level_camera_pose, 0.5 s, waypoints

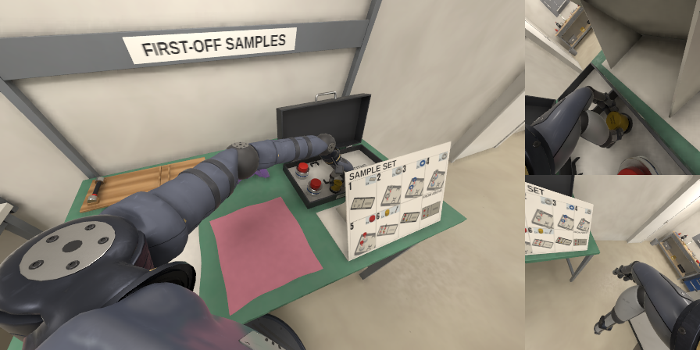R 578 235 -41, 0 100 0, 52 0 85, 96, tips 15 -12 123, 21 106 124, 4 106 125, -13 107 122, -28 104 102. L 315 558 496, 0 100 0, -99 0 -12, 31, tips 15 -22 124, 24 -67 125, 6 -68 125, -10 -43 56, -22 -42 50. Base. Head 32 46. Camera 1460, 0 72 70, 100 0 0
R644559240500600500552500585096t500500500i500500500m500500500r500500500l500500500 L579640374500600500401500488031t500500500i500500500m500500500r500500500l500500500 B500500500 E500500

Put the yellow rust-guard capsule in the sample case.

R645559240 L579642374500600500401500488016t502483496i499507499m500509497
